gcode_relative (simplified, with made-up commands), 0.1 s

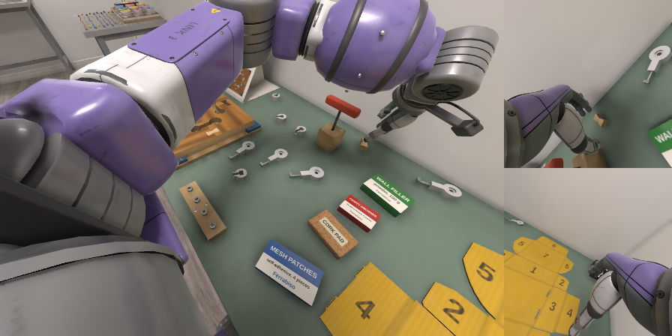R 277 -417 284, 0 0 -100, 99 -17 0, 96, tips 15 -12 123, 21 106 124, 4 106 125, -13 107 122. L 623 176 83, -5 36 -93, -100 -3 4, 55, tips 15 -12 124, 24 -82 126, 6 -82 125, -10 -40 66. Base. Head 53 49. Camera 155 62 379, 39 52 -76, 80 -60 0

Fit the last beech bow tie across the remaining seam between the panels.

T2 G91 G1 X8.0 Y6.1 Z-3.8 A-3.2 B-1.9 C6.0 S55.7
